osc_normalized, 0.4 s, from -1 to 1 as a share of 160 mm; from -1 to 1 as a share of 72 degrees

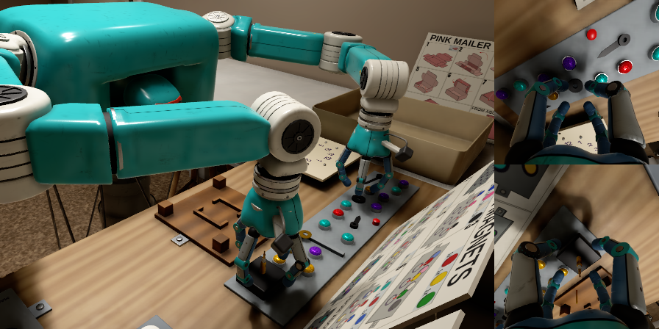R 522 -145 43, -1 0 -100, -100 10 0, 63, tips 0 -38 123, 38 0 123, 0 38 123, -38 0 123. L 535 177 45, 1 0 -100, 26 -97 0, 36, tips 0 25 123, 25 0 123, 0 -25 123, -25 0 123. Base. Camera 735 -515 419, -51 73 -46, 80 60 6

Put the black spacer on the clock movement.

[0.004, -0.005, -0.025, 0.000, 0.000, 0.000, -0.01, 0.000, 0.000, 0.000, 0.000, 0.000, 0.000, 0.000, 0.000, 0.000, 0.000, 0.000, 0.000, 0.000, 0.000, 0.000, 0.000, 0.000, 0.000, 0.42, 0.000, 0.000, 0.000, 0.000, 0.000, 0.000, 0.000, 0.000, 0.000, 0.000, 0.000, 0.000, 0.000, 0.000, 0.000]
